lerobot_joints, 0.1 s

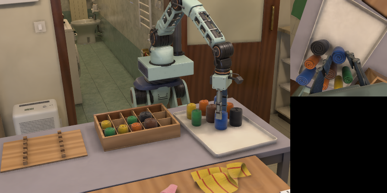R joints -3 45 7 81 -6 55 -34, 608 77 88, 0 1 -100, 71 -71 0, 56. Torso joints 373. Base. Camera 1948 -633 801, -89 24 -39, 28 96 -5
{"j1.pos": -3.1, "j2.pos": 44.6, "j3.pos": 6.8, "j4.pos": 80.7, "j5.pos": -5.5, "j6.pos": 54.9, "j7.pos": -33.9, "grip.pos": 41, "t1.pos": 373.0, "forward.pos": 0.0, "left.pos": 0.0, "turn_left.pos": 0.0}

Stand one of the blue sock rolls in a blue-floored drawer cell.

{"j1.pos": -2.9, "j2.pos": 42.7, "j3.pos": 7.0, "j4.pos": 79.9, "j5.pos": -5.3, "j6.pos": 57.5, "j7.pos": -34.0, "grip.pos": 37, "t1.pos": 373.2, "forward.pos": 0.0, "left.pos": -0.2, "turn_left.pos": 0.0}
